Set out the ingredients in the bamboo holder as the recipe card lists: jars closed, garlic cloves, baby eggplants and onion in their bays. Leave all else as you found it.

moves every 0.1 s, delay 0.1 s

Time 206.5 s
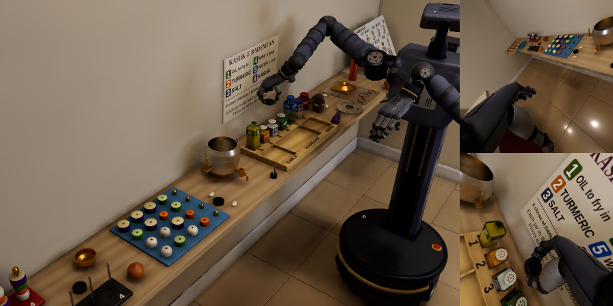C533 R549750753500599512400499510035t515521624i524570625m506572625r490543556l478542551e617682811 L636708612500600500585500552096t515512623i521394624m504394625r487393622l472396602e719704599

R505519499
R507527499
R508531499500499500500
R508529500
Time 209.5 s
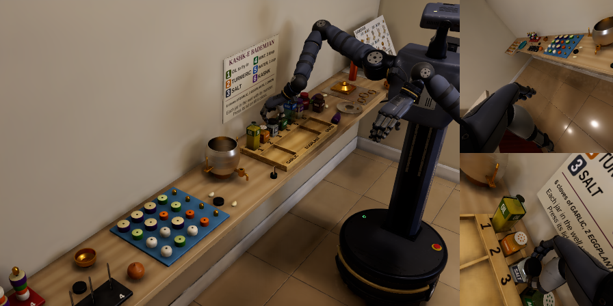C533 R554774753501599511400500509038t515519624i524572625m506573625r490543556l478542551e610686808 L636708612500600500585500552096t515512623i521394624m504394625r487393622l472396602e719704599

Rt500496500i500505500m500504500r500500501
Ri500505500m500504500r500499502l500499501
Ri500504500r500498506l500498505
Rr500499504l500499504
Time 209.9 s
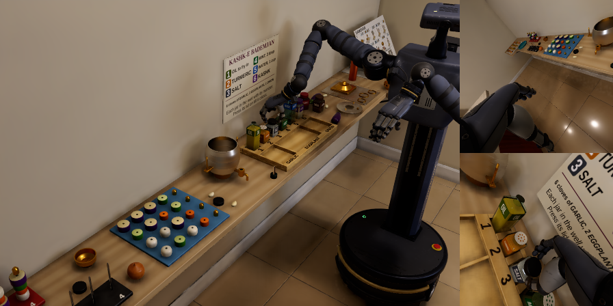C533 R554774753501599511400500509047t515516624i524577625m506578625r490542557l478541551e611686808 L636708612500600500585500552096t515512623i521394624m504394625r487393622l472396602e719704599

Rr500499506l501499506
R501498500r500499505
R501491501l501499504
R501486501l500500502
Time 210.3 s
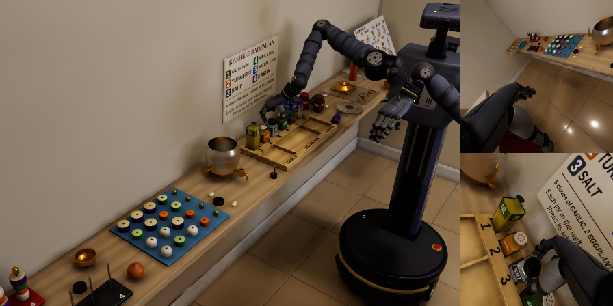C533 R554774753501599511400500509048t515515624i524579625m506578625r490540564l479539558e611686808 L636708612500600500585500552096t515512623i521394624m504394625r487393622l472396602e719704599

R501490501r500500501
hold
hold
hold
hold
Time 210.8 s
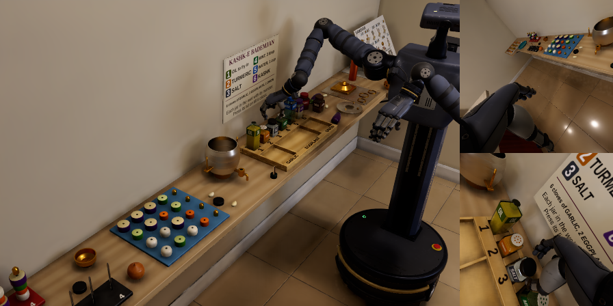C533 R554770753501599511400500509048t515515624i524579625m506578625r490540566l478539559e613684809 L636708612500600500585500552096t515512623i521394624m504394625r487393622l472396602e719704599

Rt500505500i500495500m500495500
Rt500512500i500488500m500488500
Rt500512500i500488500m500488500
Rt500511500i500488500m500488500
Rt500509500i500494500m500495500
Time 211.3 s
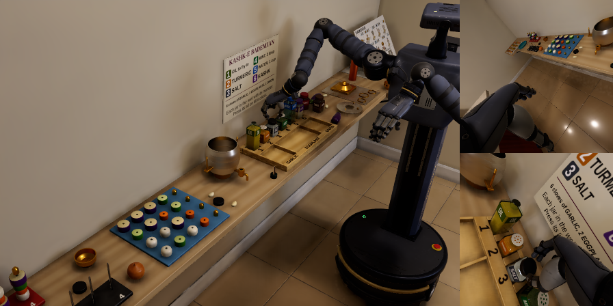C533 R555770753501599511400500509029t515524624i524569625m506568625r490540566l479539559e613684809 L636708612500600500585500552096t515512623i521394624m504394625r487393622l472396602e719704599

Rt500503500i500495500m500495500
Rt500503500i500497500
Rt500503499i499496499m500497499
Rt501515495i498492497m500492497r500501498l500500498
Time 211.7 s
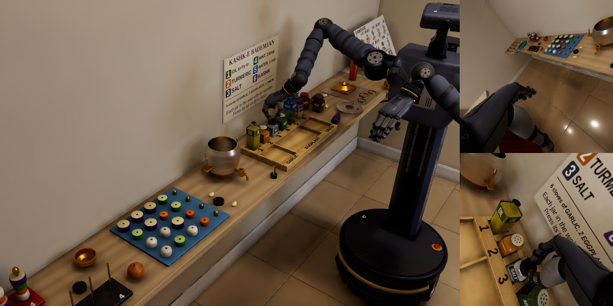C533 R555770753501599511400500509015t515531624i524561626m506561625r490540566l479539559e613684809 L636708612500600500585500552096t515512623i521394624m504394625r487393622l472396602e719704599

Rt500504499i500498499m500498499r499500500l501500500
R500500500t501509497i500496499m500496498r500500498l501500499
R500503500t499492503i501505502m500504502r500500502l500500501
R500505500r500500501
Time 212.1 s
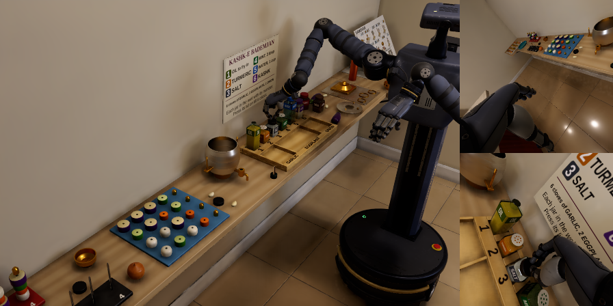C533 R554770753501599511400500509002t515540622i523556624m506557623r490540565l479539559e613684809 L636708612500600500585500552096t515512623i521394624m504394625r487393622l472396602e719704599

R500505500t499493503
R500506500t500497501
R500508500
R500510500t500497500i501504501
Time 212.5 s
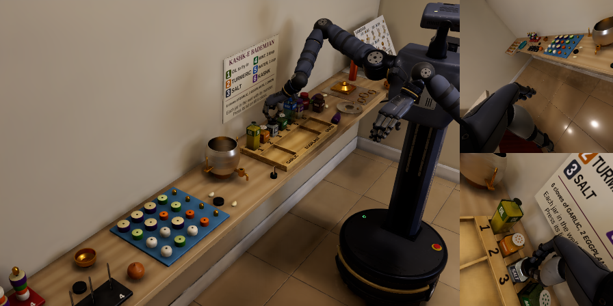C533 R554772753501599511400500509009t515535624i523558625m506560625r490540566l478539559e612685809 L636708612500600500585500552096t515512623i521394624m504394625r487393622l472396602e719704599

R500512500
R500514500t501497501
R500516500t502497501i501505502
R499502500500500499500i502506502
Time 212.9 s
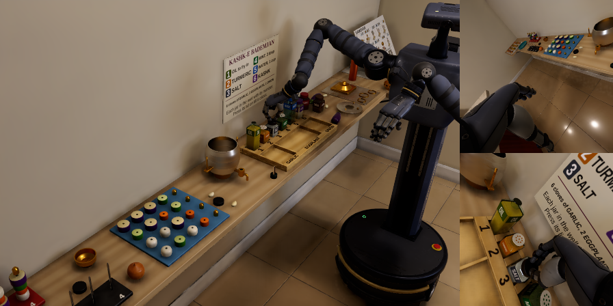C533 R554772753500599511400499509009t514535623i523558624m506560625r490540566l478539559e611685808 L637708612500600500585500552096t515512623i521394624m504394625r487393622l472396602e719704599

Rt503496502
Rt501498501i501505502
Rt501501500
R500503501501500500500
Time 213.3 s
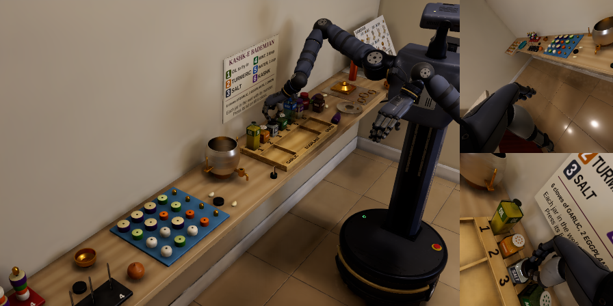C533 R554771753501599510400500509013t515532625i524560625m506560625r490540566l478539559e612684809 L636708612500600500585500552096t515512623i521394624m504394625r487393622l472396602e719704599

Rt500501500
R500500500
R500493499i501505501
R498486494t499494500i500511500m500507500
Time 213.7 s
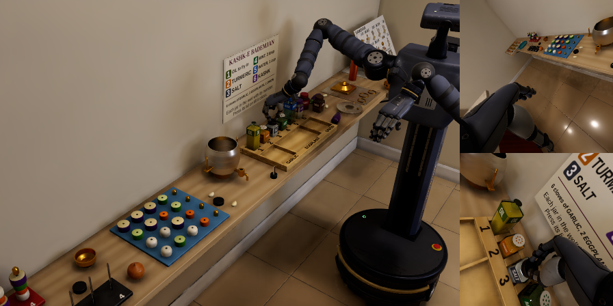C533 R554771752500599511400499509013t516533625i524561626m506560625r490540566l478539559e612684809 L636708612500600500585500552096t515512623i521394624m504394625r487393622l472396602e719704599

R497482486501501499500t499485500i499514499m500516500
R494483475t500481500i499515499m500520500
R490485464501502500500m500514500
R487486457501503500500
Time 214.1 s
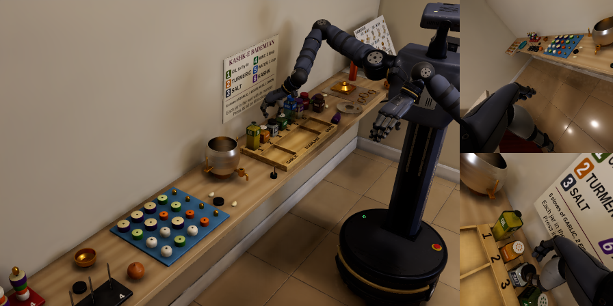C533 R553764746501599512400500510040t515520625i524576626m506574625r490540566l478539559e609686807 L636708612500600500585500552096t515512623i521394624m504394625r487393622l472396602e719704599

R486486454502503500500
R487487454502502500500
R488489454501502500500
R488491454501502500500
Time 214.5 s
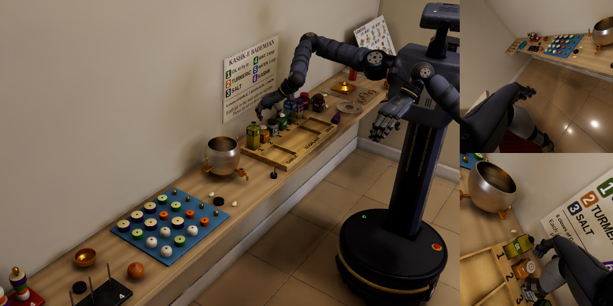C533 R547758727502599514401500514053t515513625i523581626m506581625r490540566l478539559e594698794 L636708612500600500585500552096t515512623i521394624m504394625r487393622l472396602e719704599

R487493453501503500500
R487494453502503500500e478522451
R487494453502502500500e482516450
R487494455501502500500e486511451
